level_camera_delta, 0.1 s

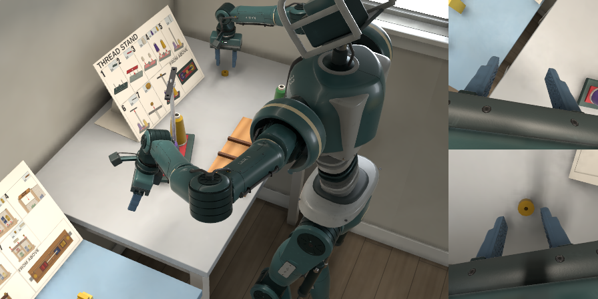R 18 1344 1879, 1 100 0, -98 1 19, 49. L -224 1201 1083, -34 94 2, 4 0 100, 67. Base. Camera 1404, 1 69 72, 100 -1 0

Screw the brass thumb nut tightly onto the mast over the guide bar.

R499501501501501499500 L500500500
